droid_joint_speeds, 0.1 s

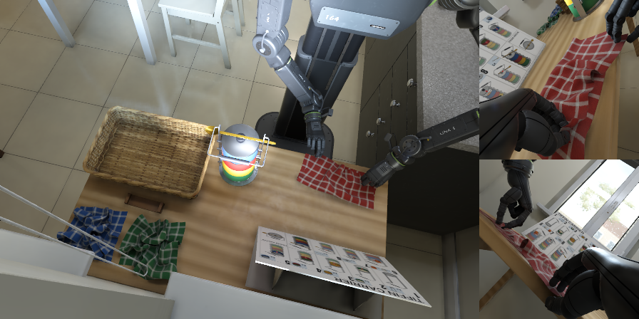R joints -9 6 -70 57 -110 -61 132, 256 41 2, 65 18 -74, 72 19 67, 13, tips 13 28 104, 20 52 106, 5 54 106, -8 34 56, -18 33 50. L joints 42 55 -113 93 -44 -18 105, 326 224 12, 2 -1 -100, -73 68 -2, 0, tips 13 -36 103, 19 -47 105, 5 -48 104, -8 -36 47, -18 -35 43. Torso joints 859. Base. Camera 842 -171 1069, -42 -5 -91, -22 97 4

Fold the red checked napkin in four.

[0.00, 0.01, 0.01, 0.04, 0.01, 0.02, -0.03, 0.93, 0.000, 0.021, 0.001, -0.004, -0.031, -0.003, 0.000, -0.028, 0.004, 0.000, 0.000, 0.000, 0.009, -0.007, -0.001, 0.00, 0.00, 0.00, 0.00, 0.00, 0.00, 0.00, 1.00, 0.000, 0.000, 0.000, 0.000, 0.000, 0.000, 0.000, 0.000, 0.000, 0.000, 0.000, 0.000, 0.000, 0.000, 0.000, 0.000, 0.000, 0.000, 0.00]
